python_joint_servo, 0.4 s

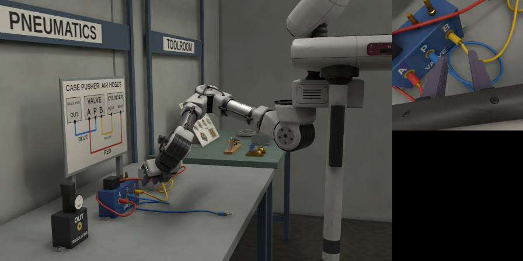R joints 25 108 -102 125 62 -106 -44, 699 127 102, 63 -46 -63, -60 -80 -1, 31. Torso joints 629. Base. Camera 131 1395 468, 30 -94 -14, -95 -30 -1
arm.servo_j([0.429, 1.885, -1.788, 2.189, 1.084, -1.858, -0.775])
arm.gripper.move(0.031)
torso.move(0.629)
base.move(0.000, 0.000, 0.000)

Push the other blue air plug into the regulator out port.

arm.servo_j([0.316, 1.948, -1.844, 2.071, 1.352, -1.947, -0.518])
torso.move(0.628)
